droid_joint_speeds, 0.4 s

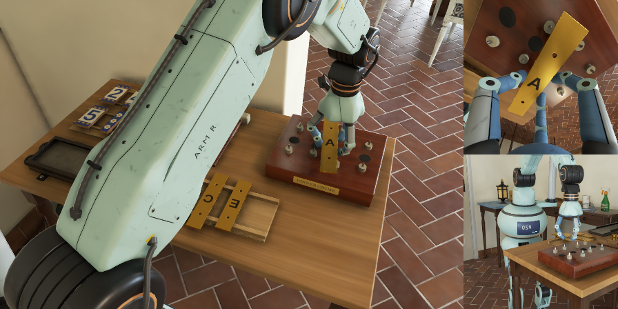R joints -3 42 81 -1 50 64, 579 35 111, 1 0 -100, 50 -87 1, 41, tips 0 -33 147, 22 14 145, -23 14 146. Torso joints 292. Base. Camera -37 -237 693, 51 51 -69, 67 -74 -5

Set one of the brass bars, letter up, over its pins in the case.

[0.04, 0.26, -0.44, 0.00, 0.18, 0.41, 0.82, 0.000, 0.000, 0.000, 0.000, 0.000, 0.000, 0.000, 0.000, 0.000, 0.000, 0.000, 0.000, 0.000]
